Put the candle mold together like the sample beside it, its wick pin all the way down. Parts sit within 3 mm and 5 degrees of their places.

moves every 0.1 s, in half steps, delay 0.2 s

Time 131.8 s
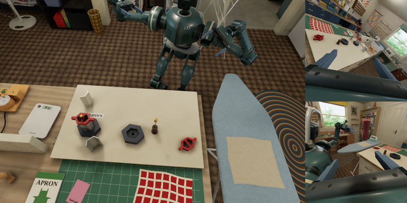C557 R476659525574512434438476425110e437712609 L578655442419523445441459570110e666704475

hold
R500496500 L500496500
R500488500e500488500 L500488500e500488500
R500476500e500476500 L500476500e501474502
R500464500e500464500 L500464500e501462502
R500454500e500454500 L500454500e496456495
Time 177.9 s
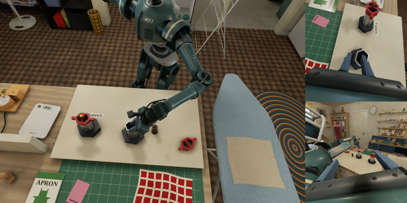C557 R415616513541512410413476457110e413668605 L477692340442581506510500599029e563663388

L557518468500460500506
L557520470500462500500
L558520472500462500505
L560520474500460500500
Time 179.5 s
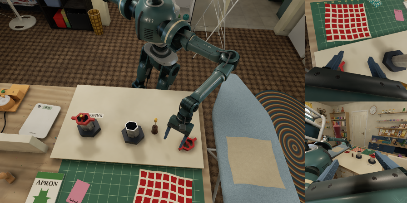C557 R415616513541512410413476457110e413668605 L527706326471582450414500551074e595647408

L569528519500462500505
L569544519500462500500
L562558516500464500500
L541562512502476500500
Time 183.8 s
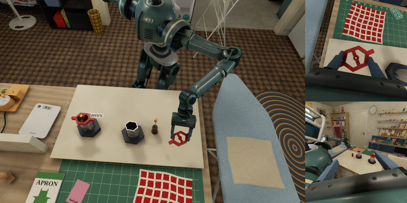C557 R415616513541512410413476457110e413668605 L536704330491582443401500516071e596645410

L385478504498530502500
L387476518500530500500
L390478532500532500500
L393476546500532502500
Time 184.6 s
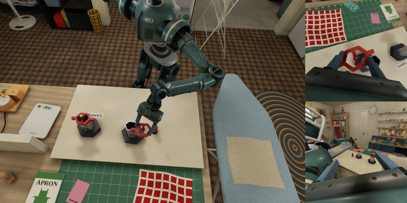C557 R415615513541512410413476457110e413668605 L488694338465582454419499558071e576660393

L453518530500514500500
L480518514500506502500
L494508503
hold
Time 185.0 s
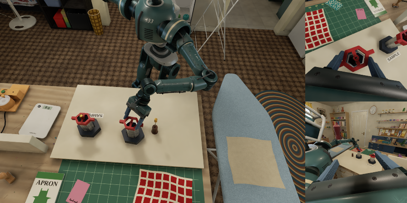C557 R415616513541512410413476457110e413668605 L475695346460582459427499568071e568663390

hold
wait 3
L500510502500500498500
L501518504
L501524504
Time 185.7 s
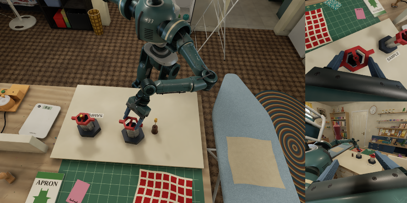C557 R415616513541512410413476457110e413668605 L475696346459581459427498569071e568663390

L501522504498502500500
L500522502
L500522500
L500522500
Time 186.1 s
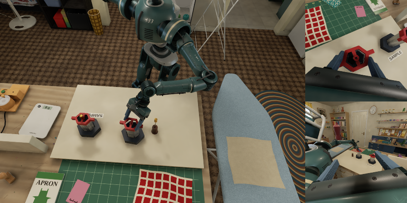C557 R415616513541512410413476457110e413668605 L475701347459581459428499569071e569664390

L500520500
L500514500
hold
hold
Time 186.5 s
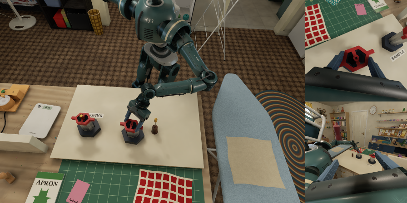C557 R415616513541512410413476457110e413668605 L475705347459581458428499569071e569665390

hold
L500504500502500500515
hold
hold
hold
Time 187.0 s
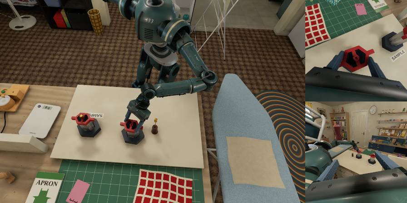C557 R415616513541512410413476457110e413668605 L475705347460582459428499569076e569665390

hold
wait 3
L500478500
L500454500
L500426500
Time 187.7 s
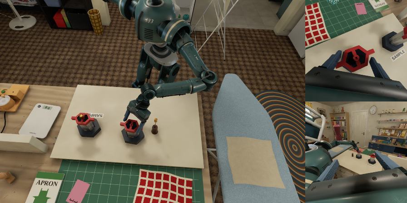C557 R415616513541512410413476457110e413668605 L475705347459582459428499569086e569665390

L504412501500500500493
L519408504
L542420508500500498482
L574460512
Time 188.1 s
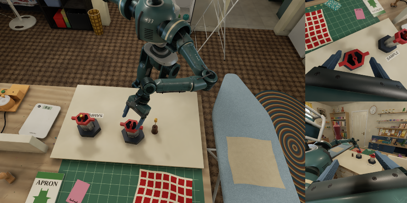C557 R415616513541512410413476457110e413668605 L475692347459582459428499569082e568663390

L595504516500502500481
L605532518500504500500
L598542520502504500488
L578538515
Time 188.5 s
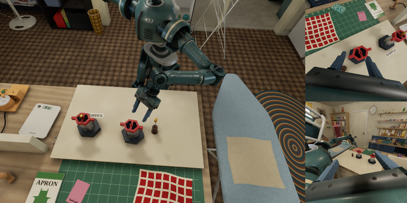C557 R415616513541512410413476457110e413668605 L489683350460582458428500570056e580657395

L557528511
L529514504
L511506502
hold
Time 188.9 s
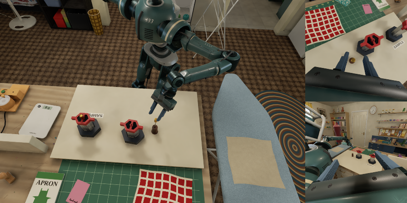C557 R415616513541512410413476457110e413668605 L504689353459582459429500571044e595647408

hold
hold
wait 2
L498512498500502500500
L493524497
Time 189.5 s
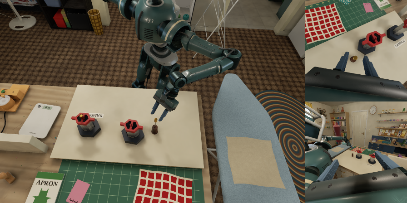C557 R415616513541512410413476457110e413668605 L507690353459582460429500571044e596646409

L495536497
L498538498
L500536500
L498530502
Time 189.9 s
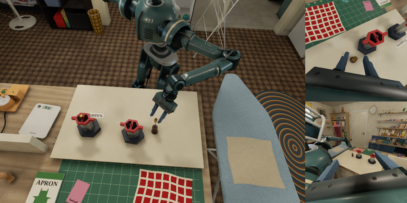C557 R415616513541512410413476457110e413668605 L506696353459582460430500571044e595647408

L500520502
hold
hold
hold
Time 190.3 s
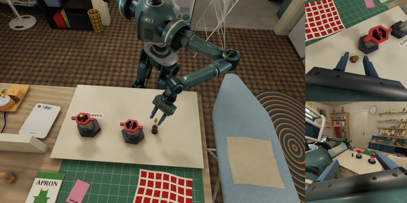C557 R415616513541512410413476457110e413668605 L506701353459582460430500571044e595647408

L500500500500500500464
hold
hold
hold
hold
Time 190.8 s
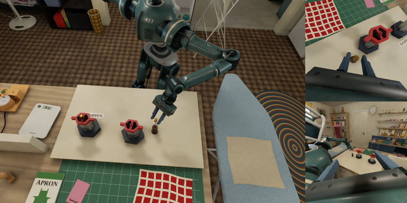C557 R415616513541512410413476457110e413668605 L506701353459582460430500571029e595647408

hold
hold
hold
L500480498
L500460498
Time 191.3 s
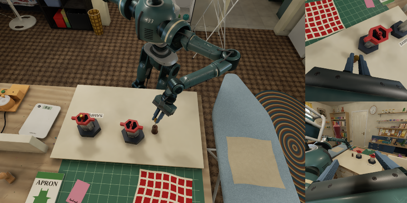C557 R415616513541512410413476457110e413668605 L506701353459582460430499571015e595647408

L500440498
L500434500
L500428498e499512496
L500424498500498500500
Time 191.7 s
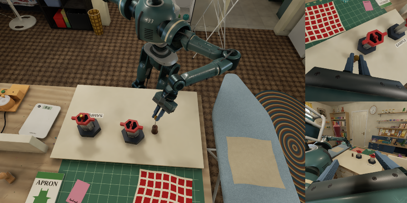C557 R415616513541512410413476457110e413668605 L506692353459582461430499571015e595647408

L496414499
L489408498
L464412493
L438428488
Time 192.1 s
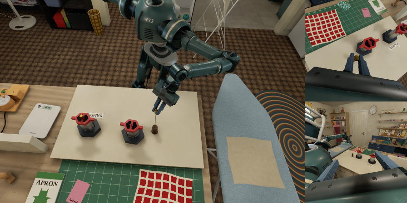C557 R415616513541512410413476457110e414668605 L506675353459582460430499571015e594649407

L415448484
L407462484498500500500
L403476484
L409488485
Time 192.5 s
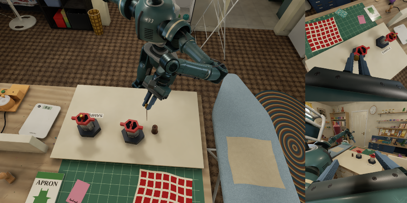C557 R415616513541512410413476457110e414668605 L492662350459582461430499571015e579655394

L430506487
L458518492
L483516497498500502500
L496506499
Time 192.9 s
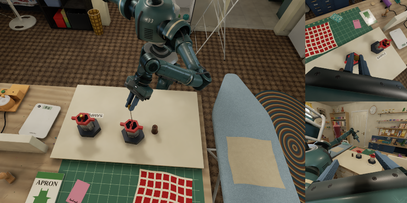C557 R415616513541512410413476457110e414668605 L477660347459582460430499571015e559658386

hold
hold
hold
hold
hold
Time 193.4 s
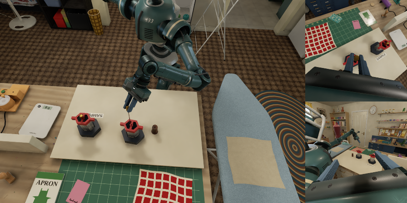C557 R415616513541512410413476457110e414668605 L475662347458581460430499571015e558659386

L502506502
L502514502502500500500
L504518501
L504518501504502497500
L502518502
L502518500
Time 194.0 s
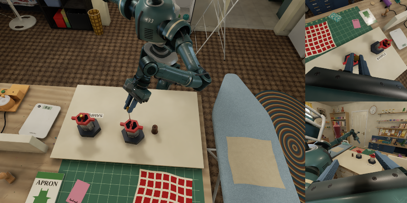C557 R415616513541512410413476457110e414668605 L475664347458582461430498571015e559659386

L500518500
L500520500
L500530500
L500542500
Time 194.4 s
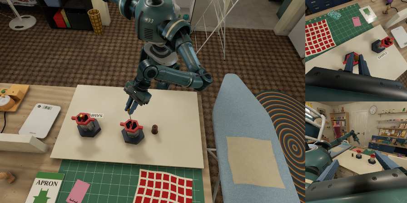C557 R415616513541512410413476457110e413668605 L476668347459583462430498572015e560660387

L502558500
L502570500
L500578500
L500576500
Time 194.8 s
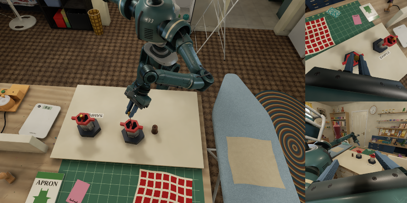C557 R415616513541512410413476457110e414668605 L475676347459583462430498572015e563662388

L500564500
L500550502
L500536500
L502530500
